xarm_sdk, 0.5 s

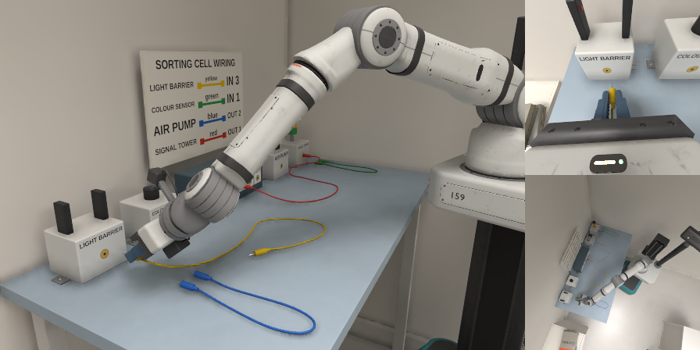R 756 -386 53, 30 -72 -63, -92 -38 0, 11. Base. Camera 1032 271 406, -65 -71 -29, -74 67 -1
arm.set_servo_cartesian([756.2, -385.6, 53.1, -179.6, -51.0, -67.7])
arm.set_gripper_position(84)
base.move(0.0, 0.0, 0.0)

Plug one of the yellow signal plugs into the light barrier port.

arm.set_servo_cartesian([776.4, -400.6, 42.3, -180.0, -50.8, -72.7])
arm.set_gripper_position(0)
base.move(0.1, 0.0, 0.0)
